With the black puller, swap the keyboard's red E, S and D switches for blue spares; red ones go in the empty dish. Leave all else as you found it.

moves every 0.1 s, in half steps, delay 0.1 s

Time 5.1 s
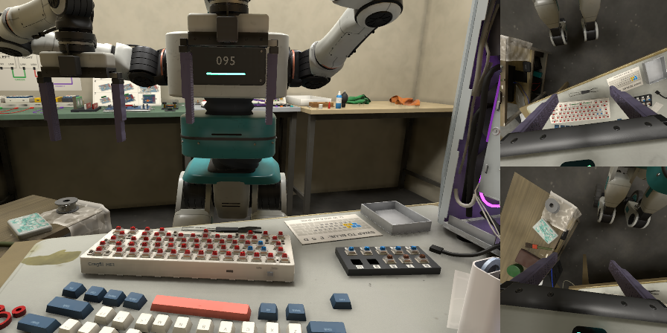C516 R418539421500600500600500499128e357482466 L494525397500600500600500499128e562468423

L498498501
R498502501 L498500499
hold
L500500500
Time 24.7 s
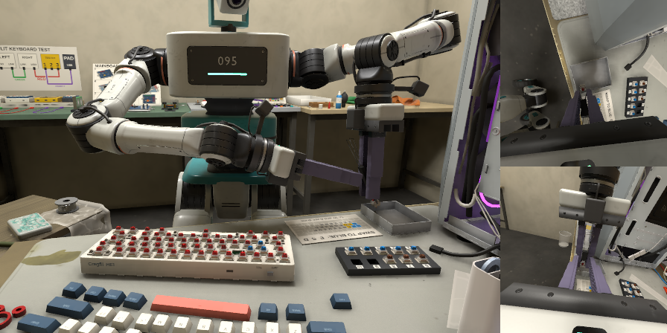C516 R554552401596526510514488402026e419532424 L560562400502599489514488402016e613479458

R512510502 L500516500
R504504499 L500508500
R502502501
L500500500
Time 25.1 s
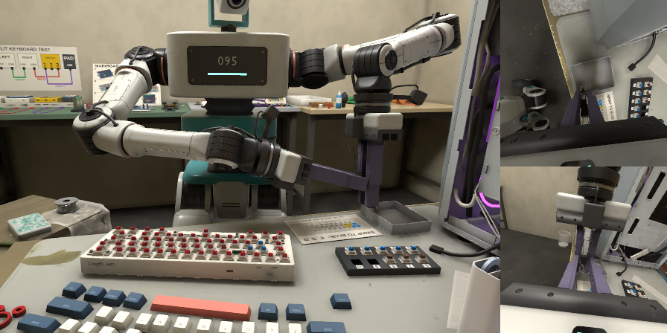C516 R556554401596526510514488402026e422534424 L560565400502599488514488402016e613481457

R500500500500500500474
hold
hold
hold
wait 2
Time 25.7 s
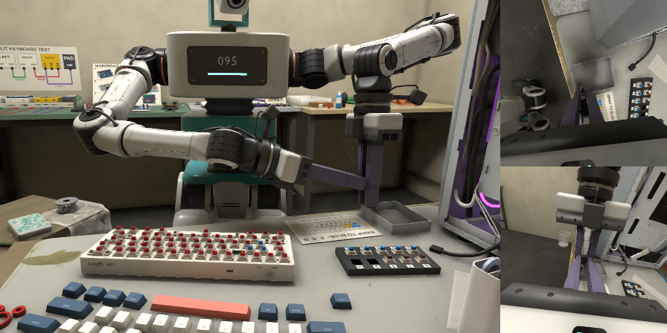C516 R556554401596526510514488402014e422534424 L560565400502599488514488402016e613481457

hold
hold
L500500500500500500512
hold
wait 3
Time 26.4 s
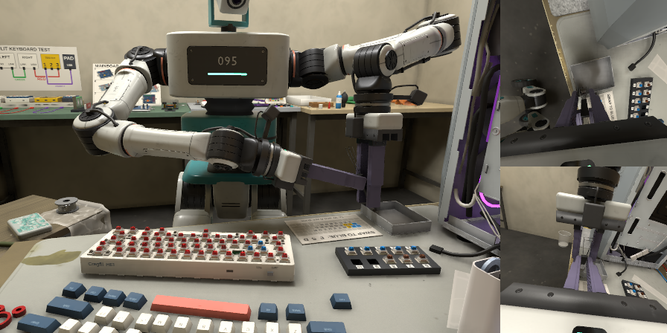C516 R556554401596526510514488402014e422534424 L560565400502599488514488402028e613481457

hold
R498496499 L500496500
R496490501 L500488500
R488480498 L500474500
R479470493499502502500 L499462497
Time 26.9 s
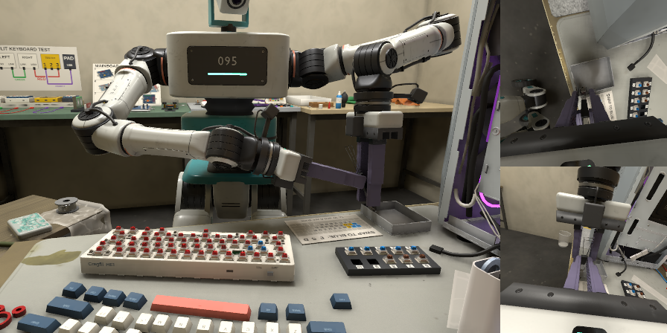C516 R556553401596526510514488402014e422533424 L560564400502599488514488402028e613480457

R461468484501502504500 L489460488
R443476474502502507500 L477470474502500501500
R427484460501504511500 L464484460
R414490452500508513500 L455496448503502499500
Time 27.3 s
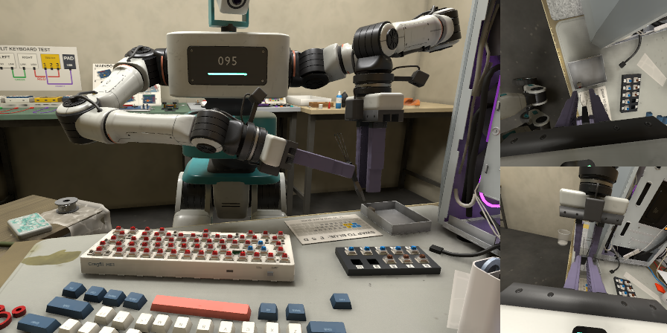C516 R547547397595529508512488401014e414527422 L558556397502599489514489402028e611477455

R409494448502508515500 L450500445504504501500e442480438
R408496446501508517500 L449500442e444486445
R406496445501508517500 L456500440502502501486
R406496445502508515500e455460509 L464504441504504501500
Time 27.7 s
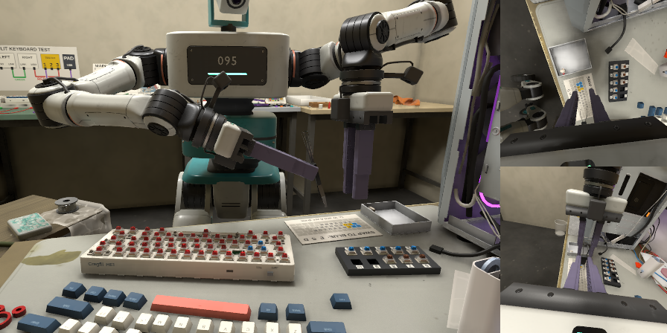C516 R527545386592540502507490401014e401518423 L547555385502600492512491401028e599474442

R406494445502508515500e458466512 L474508435504506501500
R407494448501508517500e465470512 L484512430506506502500
R408496446501508517500e472470510 L492516432506506502500
R406496445501508517500e476472509 L496518440506506502500
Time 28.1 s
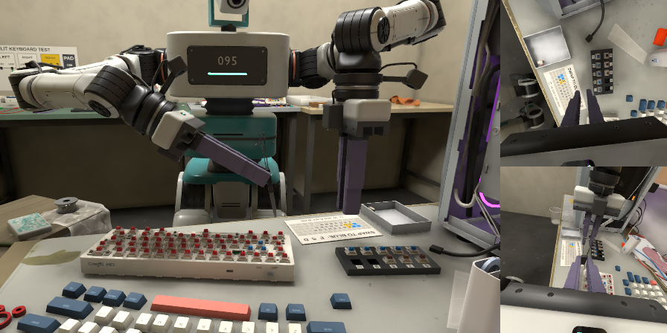C516 R506544374586551497501491400014e391511426 L541557371501600497508497400014e586476431

R407494448500508515500e478476510 L496520453504504501500
R411494449500508515500e482476509 L498522472
R427496458500506513500 L500520487498502499500
R450498472501504511500 L502516494
